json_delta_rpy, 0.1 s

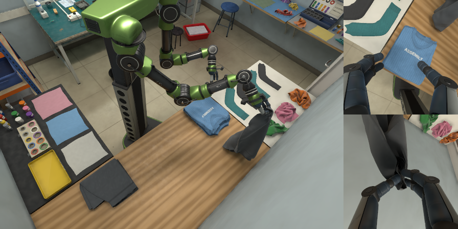R 792 -54 1350, 79 13 -60, -15 99 2, 0, tips 0 -8 143, 12 9 145, -12 9 146. L 470 287 1084, 41 -11 -90, -1 -99 12, 73, tips 0 46 145, 12 -44 146, -12 -44 146. Base. Camera 479 -795 2160, -15 52 -84, 92 38 7

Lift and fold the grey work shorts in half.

{"right": {"position": {"x": -0.8, "y": -0.5, "z": 8.9}, "rotation": {"roll": -0.1, "pitch": -1.0, "yaw": -0.1}}, "left": {"position": {"x": -2.6, "y": -2.6, "z": 1.0}, "rotation": {"roll": -1.6, "pitch": -2.1, "yaw": -1.0}, "grip": 0.59}}
